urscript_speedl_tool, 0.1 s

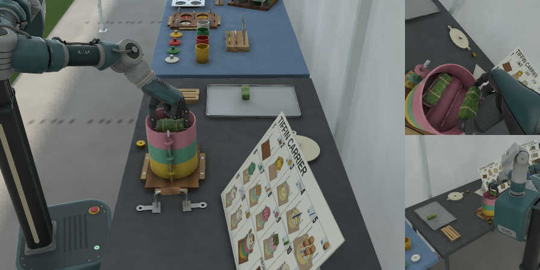R -97 686 1030, 0 99 -16, 100 0 1, 48, tips 15 3 124, 15 89 125, 6 45 63, -10 43 56, -22 42 51. Base. Camera 867, -1 58 82, 100 1 0

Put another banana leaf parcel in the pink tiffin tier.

speedl(in_tool([0.012, -0.003, 0.087, -0.01, -0.01, -0.04]), a=5)
rq_move(167)
set_thumb([0.000, 0.000, 0.000])
set_index([0.000, 0.000, 0.000])
set_middle([0.000, 0.000, 0.000])
set_ring([0.000, 0.000, 0.000])
set_little([0.000, 0.000, 0.000])
set_base([0.000, 0.000, 0.00])
